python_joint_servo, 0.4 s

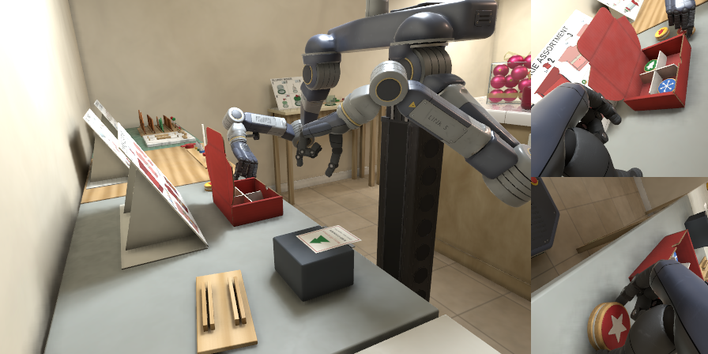R joints 90 39 -81 102 79 -97 -107, 367 -263 19, 33 7 -94, -32 95 -5, 37, tips 15 6 125, 15 74 126, 6 43 75, -10 40 66, -22 39 59. L joints 92 51 -74 133 88 -79 -22, 337 175 179, 14 -18 -97, -56 80 -23, 37, tips 15 -11 124, 15 -82 125, 6 -43 74, -10 -40 66, -21 -39 59. Torso joints 566. Base. Camera 715 831 397, -35 -89 -30, -92 38 -6
right.servo_j([1.564, 0.679, -1.406, 1.781, 1.374, -1.696, -1.871])
right.gripper.move(0.037)
right.move_thumb(0.015, 0.006, 0.125)
right.move_index(0.015, 0.074, 0.126)
right.move_middle(0.006, 0.043, 0.075)
right.move_ring(-0.010, 0.040, 0.066)
right.move_little(-0.022, 0.039, 0.059)
left.servo_j([1.607, 0.895, -1.297, 2.320, 1.529, -1.383, -0.386])
left.gripper.move(0.037)
left.move_thumb(0.015, -0.011, 0.124)
left.move_index(0.015, -0.082, 0.125)
left.move_middle(0.006, -0.043, 0.074)
left.move_ring(-0.010, -0.040, 0.066)
left.move_little(-0.021, -0.039, 0.059)
torso.move(0.566)
base.move(0.000, 0.000, 0.000)

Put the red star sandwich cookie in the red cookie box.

right.servo_j([1.554, 0.688, -1.393, 1.785, 1.383, -1.701, -1.859])
right.gripper.move(0.021)
right.move_thumb(0.015, 0.019, 0.125)
right.move_index(0.016, 0.061, 0.123)
right.move_middle(0.006, 0.043, 0.071)
right.move_ring(-0.010, 0.040, 0.063)
right.move_little(-0.021, 0.039, 0.056)
